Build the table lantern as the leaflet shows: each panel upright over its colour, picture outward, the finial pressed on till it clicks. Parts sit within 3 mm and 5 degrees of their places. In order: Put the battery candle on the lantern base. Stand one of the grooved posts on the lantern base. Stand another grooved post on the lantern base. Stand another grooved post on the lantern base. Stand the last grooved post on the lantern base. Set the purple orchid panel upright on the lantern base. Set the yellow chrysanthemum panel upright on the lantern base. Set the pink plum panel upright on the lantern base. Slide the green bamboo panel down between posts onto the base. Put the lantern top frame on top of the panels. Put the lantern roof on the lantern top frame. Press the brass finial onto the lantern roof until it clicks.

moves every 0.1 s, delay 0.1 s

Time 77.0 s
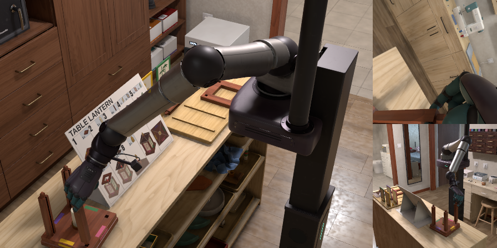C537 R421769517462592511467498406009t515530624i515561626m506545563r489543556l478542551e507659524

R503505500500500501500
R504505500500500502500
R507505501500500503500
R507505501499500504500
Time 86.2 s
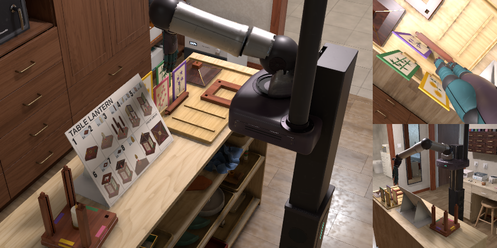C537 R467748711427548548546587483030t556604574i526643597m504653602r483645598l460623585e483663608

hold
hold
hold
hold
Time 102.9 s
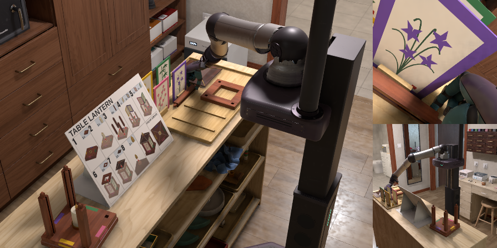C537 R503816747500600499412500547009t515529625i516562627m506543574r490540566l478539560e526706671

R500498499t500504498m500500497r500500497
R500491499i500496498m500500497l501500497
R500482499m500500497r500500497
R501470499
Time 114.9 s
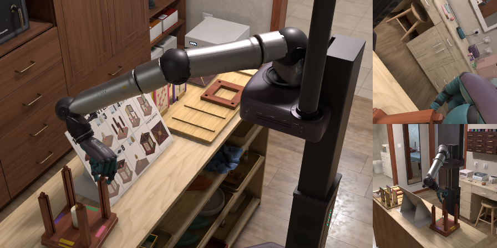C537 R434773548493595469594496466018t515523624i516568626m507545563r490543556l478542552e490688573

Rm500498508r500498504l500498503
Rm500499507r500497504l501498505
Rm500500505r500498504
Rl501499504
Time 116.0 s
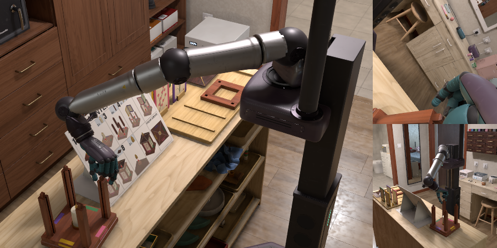C537 R434773548493595469594496466024t515520624i516573626m507543574r490540566l479539560e490688573

R503482503
R503470506
R504461508
R504458509
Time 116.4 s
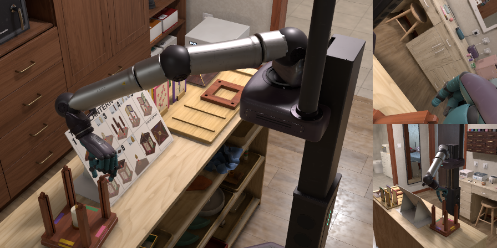C537 R434767549493595469594496466024t515520624i516573626m507543574r490540566l479539560e491681572

R504459509
R504471506
hold
R503494502
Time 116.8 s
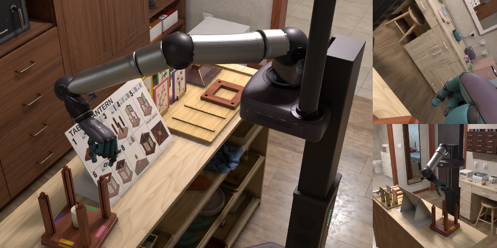C537 R435756552493595469594496466024t515520624i516573626m507543574r490540566l479539560e492673571

hold
hold
hold
Ri499501500m499500501
Rt500494502i500509502m499501510
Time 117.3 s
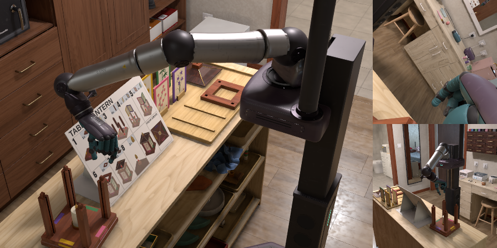C537 R435755552493595469594496466024t515520624i515573626m506543574r490540566l479539560e492672571

Rt500483502i502520502m498512533
Rt500475500i506526499m498541547
Rt500475497i505520497m498554538
Ri506512497m502548517
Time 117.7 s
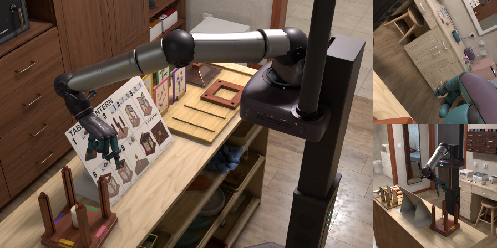C537 R435755552493595469594496466078t515495625i520599626m504579623r490540566l479539560e492672571

Rm503526502
Rm502512499
hold
Rm500502500
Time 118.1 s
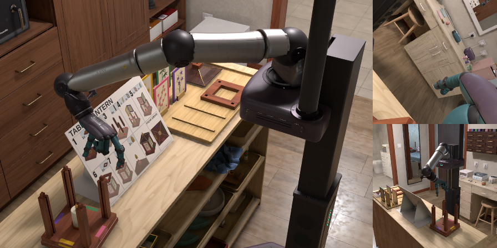C537 R435755552493595469594496466096t515488623i524606624m506606625r490540566l479539560e492672571

hold
R503498506500501500500t500515501i500489501m500488500
R507496518500502500500t500517501i500488501
R512493533500505500500t500514501i500488500m500488500
R517491547499509500500t500512500i500489500m500488500
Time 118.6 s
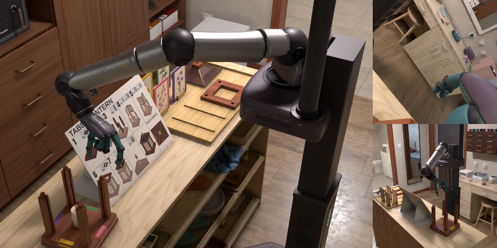C537 R436754557492595469593496464075t515504624i523593625m506594625r490540566l479539560e493669571

R520490554499514501500t500514500i500488500m500488500
R521490556499520501500t500513500i500488500m500488500
R520491552499523501500t500511500i500489500m500488500
R518491548500525501500t500509500i500488500m500488500
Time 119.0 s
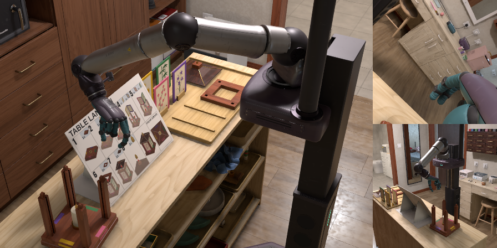C537 R441751574486594470584496447045t515518625i523578626m506579625r490540566l479539560e495658575

R517492543500525501500t500501500i500496500m500495500
R516492541499525501500t500507498i500495499m500496499r500500499l500500499
R516493540499525501500t500502500i500496500m500497500r500500501l500501500
R515493540499526501500t500507499i500495499m500496499r500501500
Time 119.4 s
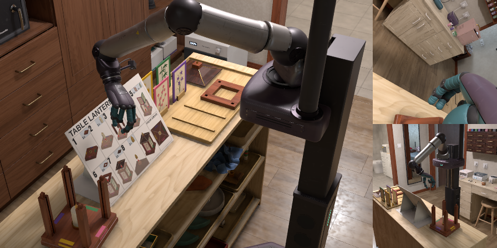C537 R445749588477594475566496425031t515525624i524570625m506571625r490540565l479539559e497650580

R515494540500526501500t502519495i499489498m500490497r500501498l500500498
R516494540500526501500t500503500i500498500m500498500r501500500l500499500
R516494540500525501500t501509498i500495499m500495499r500500499l501500499
R516495540500525502500t499489503i501505501m500504502r500500502l501500501
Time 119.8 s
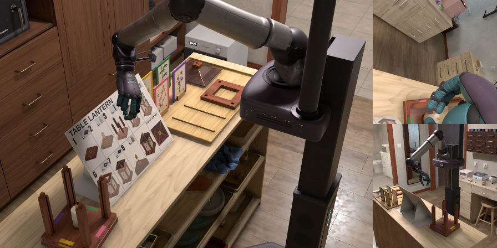C537 R450747601469594482542497409016t516534622i523564624m506566624r491540565l479539559e499644585

R515495540500525502500
R515495539500526502500l500500501
R515495539500526501500
R515496539500526501500
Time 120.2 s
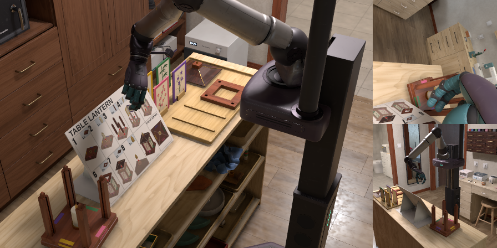C537 R453746613464593491518497402027t515526624i524568625m506568625r490541566l479539559e500641589

R515496540500525502500
R515497540501525502500
R514497540501525502500e503494511
R514498539501526501500
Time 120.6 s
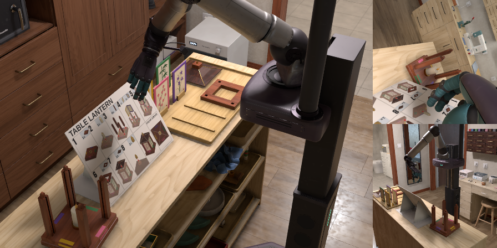C537 R457745626462592502489497401028t515526624i524568625m506569625r490541566l479539560e502637594

R514499539501526501500
R514499539501526501500
R514499540501525502500
R514499540501525502500
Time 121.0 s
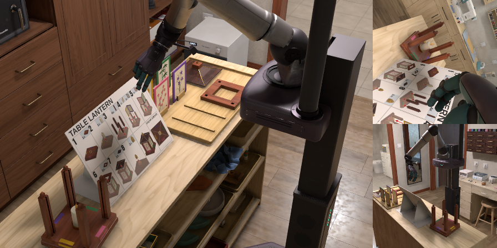C537 R461745641463592515458498409028t515526624i524568625m506569625r490541566l479539560e503635599

R514500539501525501500
R514502539501526501500
R514502539501526501500e498503508
R514503539502526501500
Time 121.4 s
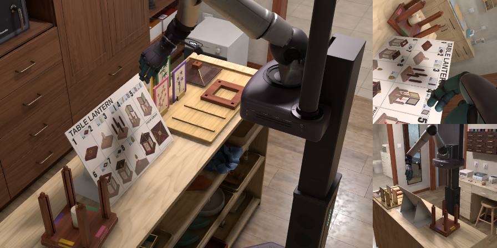C537 R465745652467591524436498423028t515526624i524568625m506569625r490541566l479539560e503635602

R513503540502526501500
R513504539502525501500
R513504540502525501500
R513505539502525500500
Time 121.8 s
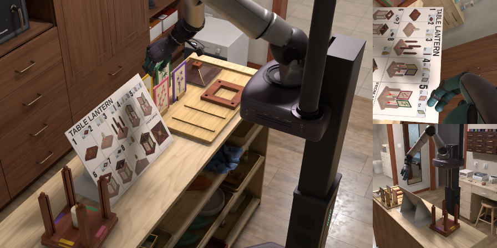C537 R469746666475590534417498444028t515526624i524568625m506569625r490541566l479539560e502636605

R512505539502526500500
R512506539502526500500e494510505
R512507539502526501500e493512505
R512507540502526500500e492514505
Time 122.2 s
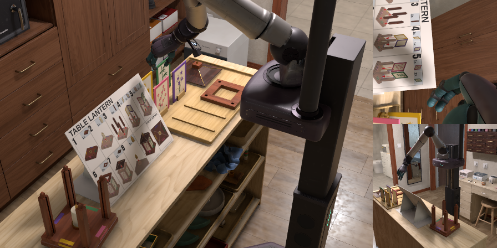C537 R473749680488590542404499474028t515526624i524568625m506569625r490541566l479539560e501639608

R512507540502526500500
R512508540502525500500
R512508539502525500500
R512509539502525500500
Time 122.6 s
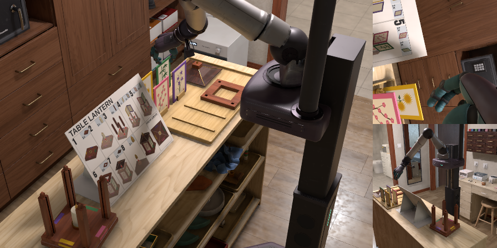C537 R477752694501589545400500502028t515526624i524568625m506569625r490541566l479539560e499643611

R512509540502526500500
R513510543502526500500
R514512548502525499500e494520520
R517515555502524499500e495523529
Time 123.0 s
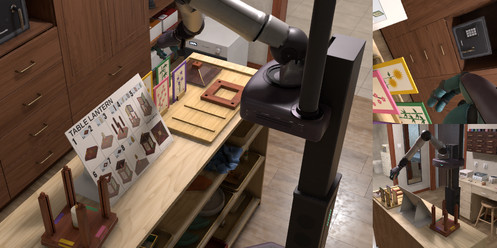C537 R480754705512588545404500527028t515526624i524568625m506569625r490541566l479539560e497646614

R518518558502520499500e498526538
R519520557501514500500e501527542
R517522548501508500500
R513524533
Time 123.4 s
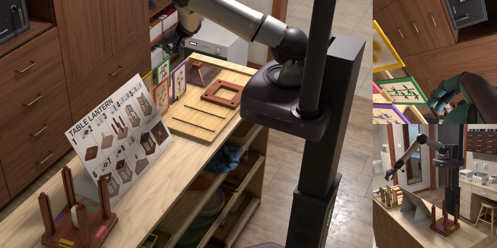C537 R486761724523588542412500547028t515526624i524568625m506569625r490541566l479539560e496653625

R508521519
R505514508
hold
hold
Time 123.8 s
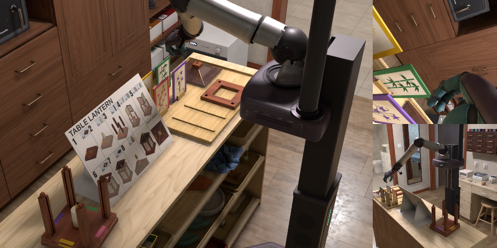C537 R488767730524588542413500549028t515526624i524568625m506569625r490541566l479539560e496662632

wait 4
R500500499
hold
hold
R502511503
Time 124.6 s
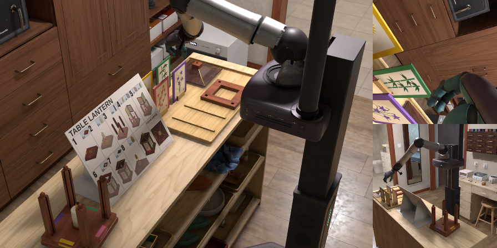C537 R488767730524587542413500549028t515526624i524568625m506569625r490541566l479539560e496662632

R503523507
R505535510499500500500
R506539511
R506535510
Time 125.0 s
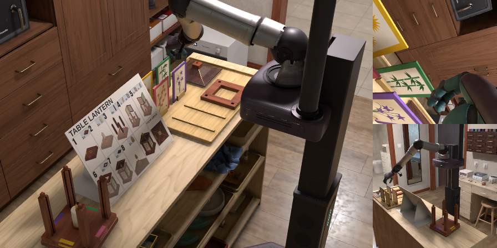C537 R489773732524588542413500549028t515526624i524568625m506569625r490541566l479539560e495668635

R506529508
R504518504
hold
hold
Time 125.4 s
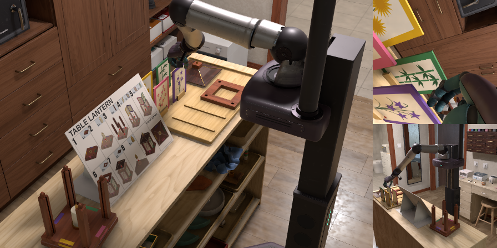C537 R490784735524588541413500549028t515526624i524568625m506569625r490541566l479539560e495677639

hold
hold
Rt500506500i500496500m500495500
hold
Rt500506500i500496500m500495500
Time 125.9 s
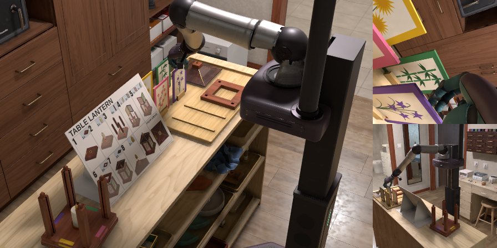C537 R490784735524588542413500549023t515528625i524566625m506566625r490541566l479539560e495678639

Rt500505500i500496500m500495500
Rt500504500i500496500m500495500
Rt500504500i500496500m500495500
Rt500505500i500496500m500495500
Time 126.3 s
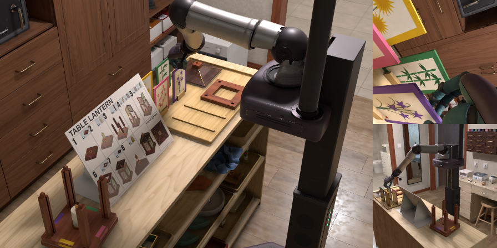C537 R490784735524588542413500549012t515534625i524561625m506561625r490541566l479539560e495678639

Rt500505500i500496500m500495500
Rt500505500i500496500m500495500
Rt500505500i500495500m500495500
R501496500t500500499i500495500m500500499
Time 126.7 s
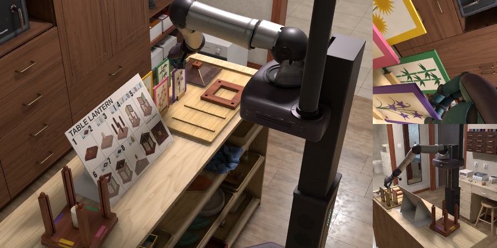C537 R490784735524588542413500549003t515538625i524557625m506555626r490541566l479539560e495678639

R501491500t500500499m500501499
R502484500t500510497i499498499m500496498r500500499e501488499
R502478500t501518494i498496497m499492497r500500497l500500497e502481498
R501474500t502522492i498493496m499490496e503479499
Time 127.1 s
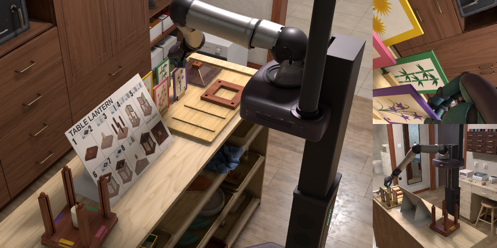C537 R490781735524588542413500549000t515539625i524554626m506554625r490541566l479539559e496674638

R501474500t502519493r500500497l501500497e503478497
R500478500i498492497r500500497l501501498e503482498
Rl501501498e503488500
Rr500500497l500500498
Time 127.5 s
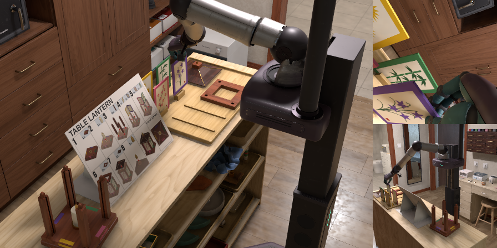C537 R490774735523588542413500549000t515541624i524555625m506554626r490541562l479540556e497668638

Ri498491497r500500497l500500498
hold
Rr500501497l500501498
R502497499
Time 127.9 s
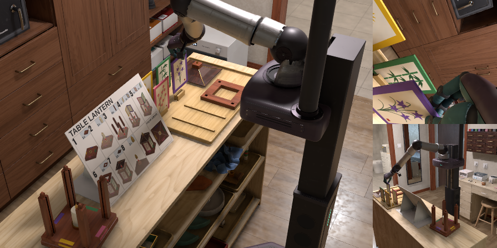C537 R490773735524588542413500549000t515541625i524555625m506554625r490541559l479540553e497667638

R501487499500499500500
R501474499500497500500t501518493r499501499l500501499
R501459499500491500500
R502450499500486500500e515460501
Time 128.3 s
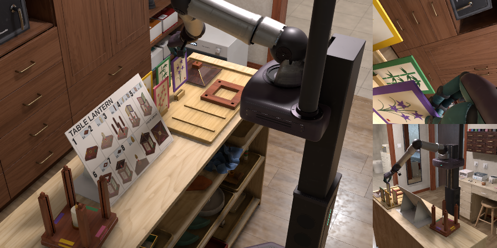C537 R490768735523588542412500547000t515541625i524555625m506554625r490542557l478541552e499661638

R503447499500481500500
R503448498500478500500
R501450494500476500500
R499452489500475500500
